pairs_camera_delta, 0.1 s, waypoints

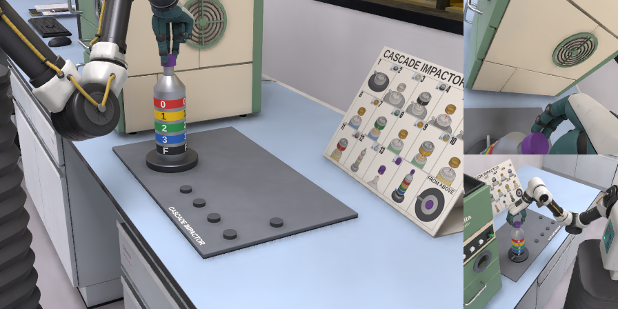R -142 -218 1318, 0 92 39, 19 -38 90, 25, tips 15 26 124, 24 66 125, 6 67 125, -10 42 56, -22 42 51. Base. Camera 581, 0 -92 -39

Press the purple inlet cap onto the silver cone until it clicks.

position x=-1 y=+6 z=+2 rotation rx=+0.3 ry=+0.2 rz=+0.3 grip=-14 thumb thumb_x=+4 thumb_y=+36 thumb_z=-14 index index_x=-3 index_y=-20 index_z=-7 middle middle_x=-1 middle_y=-18 middle_z=-8 ring ring_x=+0 ring_y=+0 ring_z=+0 little little_x=+1 little_y=-1 little_z=+1 | base forward=+0 left=+0 turn_left=+0.0
